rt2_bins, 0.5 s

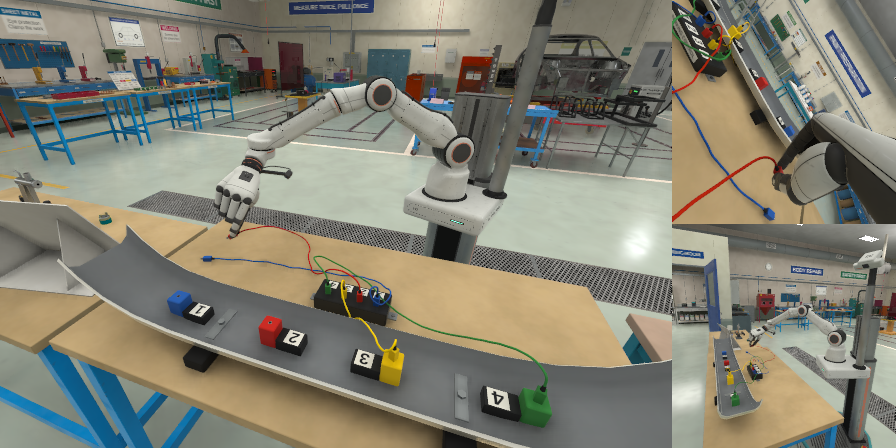R 769 -368 113, 42 -10 -90, 71 66 25, 0, tips 21 53 176, 22 82 178, 10 64 89, -15 61 80, -31 60 72. Base. Camera 1200 372 580, -68 -55 -48, -63 77 2

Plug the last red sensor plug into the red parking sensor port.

0 158 186 143 177 153 84 255 128 128 128 128 128 128 128 128 128 128 128 128 128 128 128 128 128 128
